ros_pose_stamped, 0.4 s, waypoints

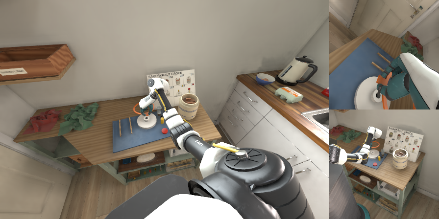R 550 -209 966, 1 4 -100, 19 98 5, 7, tips 15 31 124, 15 61 125, 6 44 63, -10 42 56, -22 41 51. Base. Head -32 46. Camera 62 -46 1535, 59 -36 -72, -53 -85 0
pose: {position: {x: 0.5503, y: -0.2086, z: 0.9659}, orientation: {x: 0.098, y: 0.995, z: 0.023, w: 0.005}}
gripper: {position: 0.0071}
thumb: {thumb_x: 0.0149, thumb_y: 0.0305, thumb_z: 0.1238}
index: {index_x: 0.0155, index_y: 0.0611, index_z: 0.1248}
middle: {middle_x: 0.0065, middle_y: 0.0441, middle_z: 0.0632}
ring: {ring_x: -0.0103, ring_y: 0.0419, ring_z: 0.0562}
little: {little_x: -0.0216, little_y: 0.0409, little_z: 0.0513}
base: {forward: 0.0000, left: 0.0000, turn_left: 0.000}
head: {pan: -0.557, tilt: 0.804}

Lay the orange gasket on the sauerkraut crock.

pose: {position: {x: 0.5091, y: -0.3649, z: 1.0183}, orientation: {x: 0.117, y: 0.993, z: 0.018, w: 0.003}}
gripper: {position: 0.0000}
thumb: {thumb_x: 0.0180, thumb_y: 0.0582, thumb_z: 0.1128}
index: {index_x: 0.0205, index_y: 0.0360, index_z: 0.1138}
middle: {middle_x: 0.0064, middle_y: 0.0442, middle_z: 0.0632}
ring: {ring_x: -0.0105, ring_y: 0.0421, ring_z: 0.0558}
little: {little_x: -0.0210, little_y: 0.0405, little_z: 0.0514}
base: {forward: 0.0000, left: -0.0001, turn_left: -0.001}
